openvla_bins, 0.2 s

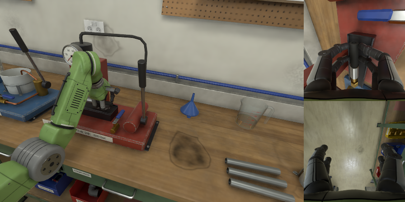R 103 437 108, -9 86 51, 26 -48 84, 126, tips 18 -74 147, 18 74 147, -18 74 147, -18 -74 147. L -213 7 714, 0 51 86, -26 83 -49, 21, tips 18 17 145, 18 -20 146, -18 -19 146, -18 19 146. Camera 1379, 8 -86 -51

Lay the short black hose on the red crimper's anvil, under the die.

128 128 128 128 128 128 255 128 128 128 128 128 128 128 128 128 128 128 128 122 132 135 128 128 128 12 128 128 128 128 128 128 128 128 128 128 128 128
